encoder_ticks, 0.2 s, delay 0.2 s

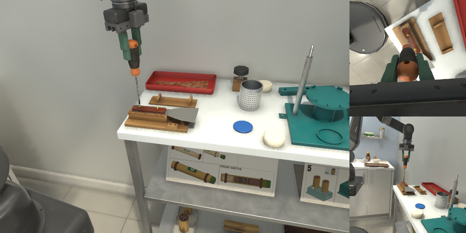R joints -1 25 85 0 70 -75, 521 -60 226, 0 0 -100, 97 -24 0, 31. Torso joints 489. Base. Camera -61 -446 492, 74 34 -58, 39 -92 -5
2040,2334,3013,2047,2845,1194,31,489,0,0,2048

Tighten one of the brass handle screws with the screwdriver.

2040,2337,3010,2047,2846,858,21,489,0,0,2048
